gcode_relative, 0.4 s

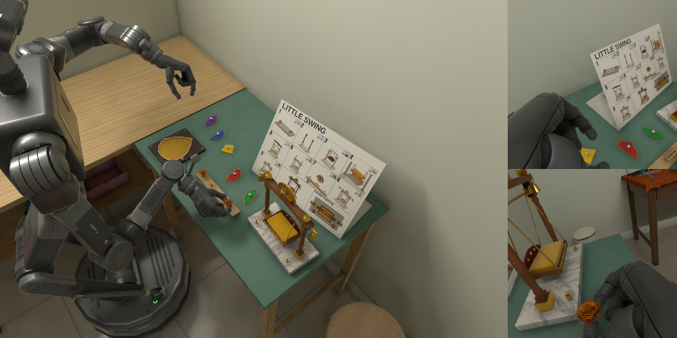R 448 -226 69, 79 -12 -60, -14 -99 2, 0, tips 17 35 106, 19 56 108, 7 44 69, -10 41 62, -22 39 56. L 418 95 314, -1 -57 -82, -100 3 -1, 16, tips 15 -25 125, 15 -69 125, 6 -43 74, -10 -40 66, -22 -39 59. Base. Camera 257 -896 1110, 24 59 -77, 92 -38 0

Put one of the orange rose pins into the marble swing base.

T1 G91 G1 X18.8 Y-41.4 Z0.1 A-0.2 B-0.7 C-6.9 S0.0
T2 G91 G1 X0.0 Y0.0 Z0.0 A0.0 B0.0 C0.0 S16.3
